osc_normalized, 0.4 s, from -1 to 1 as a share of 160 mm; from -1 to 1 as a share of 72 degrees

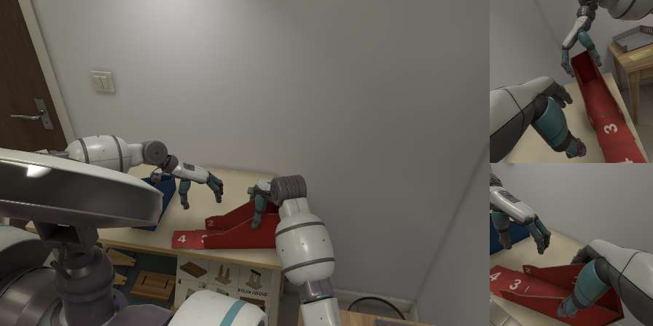R 729 -18 959, -9 30 -95, 94 33 1, 85, tips 21 3 155, 30 108 155, 6 109 155. L 733 178 938, -2 -17 -99, -53 84 -13, 94, tips 21 0 153, 30 -114 155, 6 -114 155. Base. Camera -171 -314 1913, 74 27 -62, 34 -94 0

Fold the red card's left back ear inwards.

[-0.004, 0.008, -0.068, 0.000, 0.000, 0.000, -0.18, 0.000, 0.000, 0.000, 0.000, 0.000, 0.000, 0.000, 0.000, 0.000, -0.062, 0.209, -0.094, 0.078, -0.043, -0.134, -0.59, 0.000, -0.008, -0.003, 0.000, 0.000, 0.000, 0.000, 0.000, 0.000, 0.000, 0.000, 0.000]
